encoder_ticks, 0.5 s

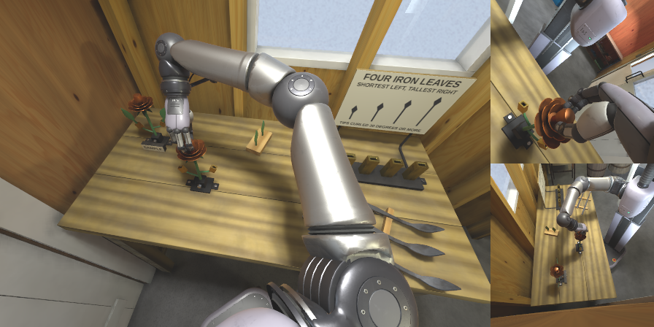R joints 111 27 69 62 -35 -107 -115, 492 -99 1063, -1 1 -100, -87 50 1, 21, tips 13 22 104, 20 56 105, 5 56 105, -8 34 55. Torso joints 778. Base. Head -31 53. Camera 116 -39 1443, 52 -31 -80, -51 -86 0
3306,2359,2835,2749,1648,835,745,21,13,22,104,20,56,105,5,56,105,-8,34,55,778,0,0,2048,1700,2647

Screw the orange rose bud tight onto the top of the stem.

3351,2471,2809,2887,1680,1040,1009,2,16,54,91,18,40,100,4,40,98,-8,34,52,778,0,0,2048,1700,2647
